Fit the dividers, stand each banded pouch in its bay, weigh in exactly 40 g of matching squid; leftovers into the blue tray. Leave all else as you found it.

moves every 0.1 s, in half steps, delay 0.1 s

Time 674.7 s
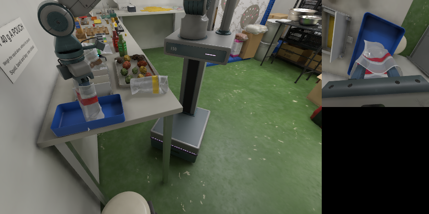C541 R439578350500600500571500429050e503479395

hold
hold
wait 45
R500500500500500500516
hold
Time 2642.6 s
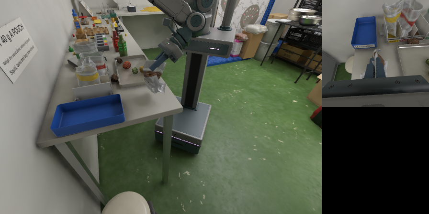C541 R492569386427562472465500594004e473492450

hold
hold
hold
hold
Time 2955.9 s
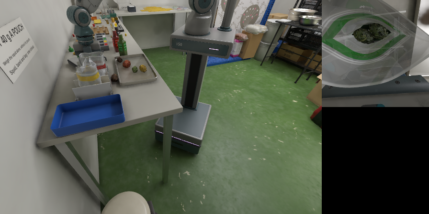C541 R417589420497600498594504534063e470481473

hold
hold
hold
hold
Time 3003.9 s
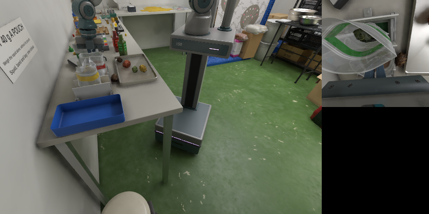C541 R419583422492599492594510533004e474473478

hold
hold
hold
hold
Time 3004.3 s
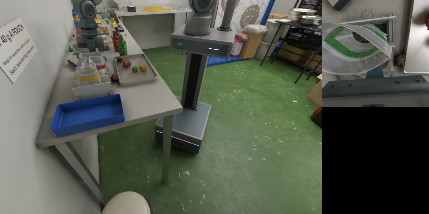C541 R420582422492599492594510533000e474472478

hold
hold
hold
hold
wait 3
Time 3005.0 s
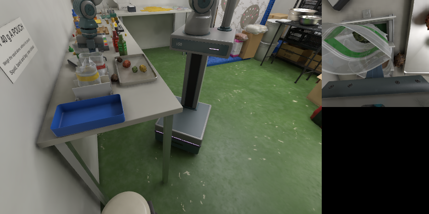C541 R420582422492599492594510533000e474472478

hold
hold
hold
hold
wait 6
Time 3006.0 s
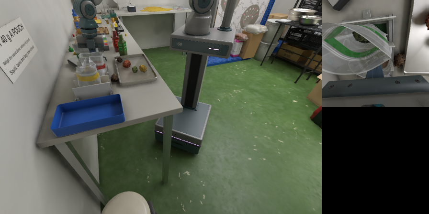C541 R420582422492599492594510533000e474472478

hold
hold
hold
hold
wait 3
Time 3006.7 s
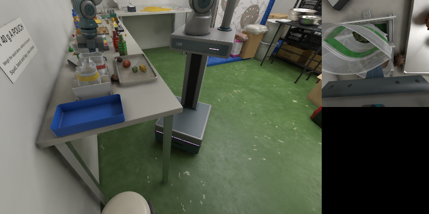C541 R420582422492599492594510533000e474472478

hold
hold
hold
hold
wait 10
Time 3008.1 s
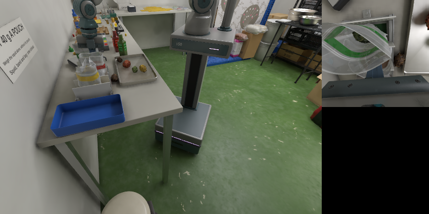C541 R420582422492599492594510533000e474472478

hold
hold
hold
hold
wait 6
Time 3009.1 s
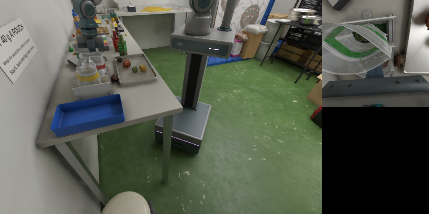C541 R420582422492599492594510533000e474472478

R502478501
R501458502
R501442502
R503442503500502500500
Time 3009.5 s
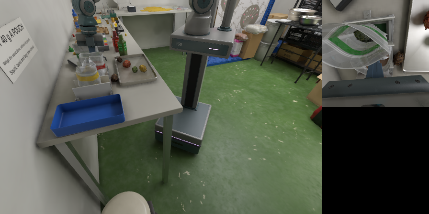C541 R420578423492599492594510534000e475470479

R505436497502512501500e524468505
R508432494504522501500
R509436492506524502500
R508446494504520501500
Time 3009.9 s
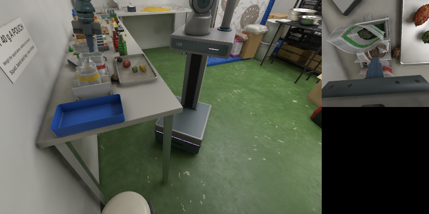C541 R421566422491599493596511527000e480463480

R506470495502512499500
R501488498
hold
hold
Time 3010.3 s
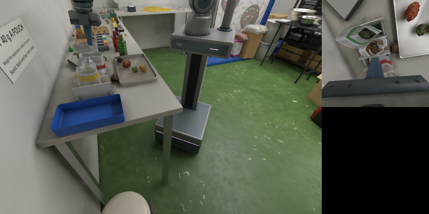C541 R422558421490599496598510517000e483459478

R502500501
hold
hold
hold
